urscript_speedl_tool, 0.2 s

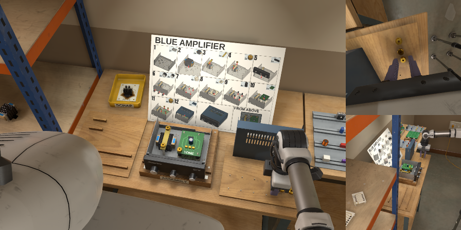R 258 932 483, 0 100 0, -20 0 -98, 27. Base. Camera 961, -3 77 63, 100 4 0

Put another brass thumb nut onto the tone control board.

speedl(in_tool([0.001, -0.004, 0.005, 0.00, 0.00, 0.00]), a=5)
rq_move(238)
set_base([0.000, 0.000, 0.00])
